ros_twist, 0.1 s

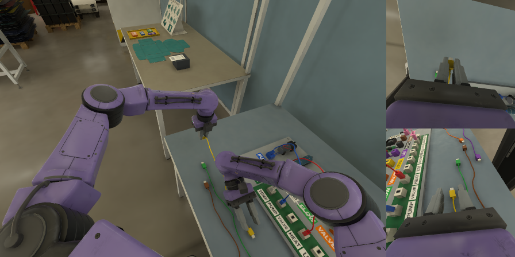R 353 -65 46, -57 -65 -50, -75 66 0, 36. L 599 224 94, 4 4 -100, 75 -66 0, 15. Base. Camera 122 36 691, 61 30 -73, 45 -89 0

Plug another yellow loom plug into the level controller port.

right_twist: {linear: {x: 0.000, y: 0.000, z: 0.000}, angular: {x: 0.00, y: 0.00, z: 0.00}}
right_gripper: {position: 0.036}
left_twist: {linear: {x: -0.001, y: -0.006, z: 0.008}, angular: {x: 0.00, y: 0.00, z: 0.00}}
left_gripper: {position: 0.000}
cmd_vel: {linear: {x: 0.000, y: 0.000}, angular: {z: 0.00}}
